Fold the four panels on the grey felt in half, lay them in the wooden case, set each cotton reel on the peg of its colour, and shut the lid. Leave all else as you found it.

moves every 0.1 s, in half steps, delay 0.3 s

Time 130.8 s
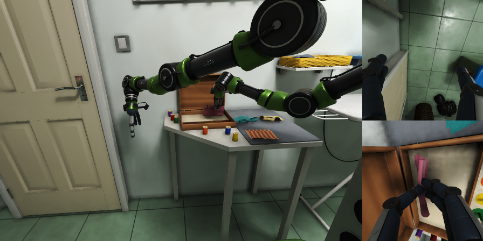C523 R553586499498593537504537407000t500495645i512505647m488504648e617555402 L436597452500600500506500400126t500575645i512426647m488426647e495524409

R506522462510500499500
R506522460510500499500
R505518464508500501500
R503514466506500501500
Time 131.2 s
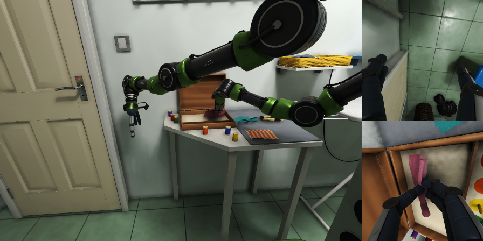C523 R553591494497589545504545411000t500495645i512505647m488504648e620561396 L436597452500600500506500400126t500575645i512426647m488426647e495524409

R502510472504500501500
R503506478
R504504486502500500500
hold
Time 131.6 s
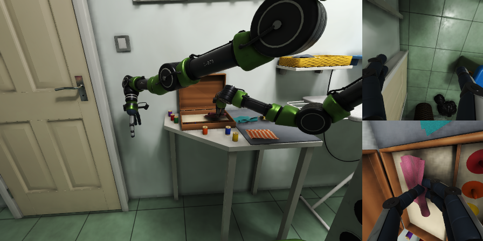C523 R553595488497587549504549413000t500495645i512505647m488504648e623566390 L436597452500600500506500400126t500575645i512426647m488426647e495524409

hold
hold
Rt500526483i500480488m500477487
Rt500511492i500492494m500491493
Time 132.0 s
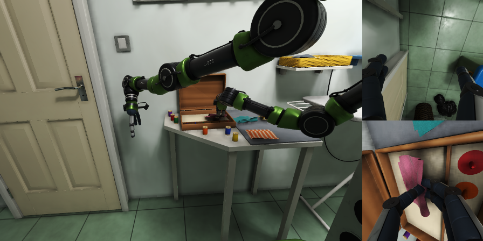C523 R554596485497586550504550414000t500495645i512505647m488504648e624567388 L436597452500600500506500400126t500575645i512426647m488426647e495524409

Rt500493499i500507499m500508498
Rt500486500i500513500m500514499
Rt500483502i500514501m500515500
Rt500489502i500510501m500510501
Rt500496501i500504501m500504501
Ri500500501m500500501
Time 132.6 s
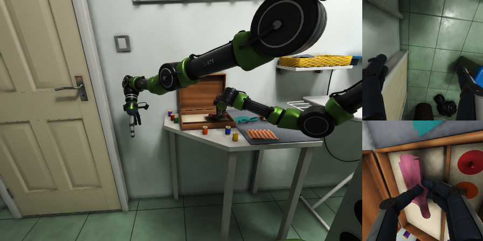C523 R554596485497586550504550414002t500490644i512510646m488510646e624567388 L436597452500600500506500400126t500575645i512426647m488426647e495524409

Rt500501500i500499500m500499500
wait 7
R501494492
R502488488
R503478480498500500500
R503468478494500499500
